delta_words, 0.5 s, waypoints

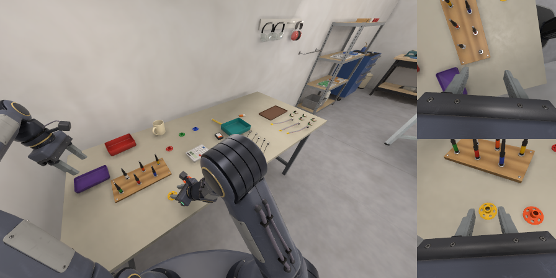R -153 632 343, -70 64 33, 43 0 91, 42. L -489 417 339, 25 97 7, 26 0 -97, 66. Base. Camera 703, 0 65 76, 100 0 0

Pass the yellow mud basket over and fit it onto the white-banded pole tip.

R left 31 down 49 away 15 tipaway 0 L right 0 B500500500
